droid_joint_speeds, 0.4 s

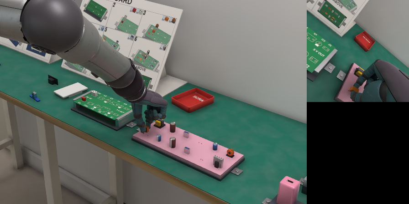R joints 31 90 52 101 -134 22 53, 508 185 43, 0 0 -100, 64 77 0, 0, tips 15 36 125, 16 57 126, 7 43 71, -10 40 63, -22 39 58. Torso joints 844. Camera 523 -934 726, 0 88 -48, 100 0 0

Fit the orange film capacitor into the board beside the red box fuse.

[-0.03, 0.12, 0.24, 0.35, -0.25, 0.49, 0.27, 1.00, 0.000, 0.000, 0.000, 0.000, 0.000, 0.000, 0.000, 0.000, -0.003, 0.000, 0.000, 0.000, 0.002, 0.003, -0.002, 0.000]
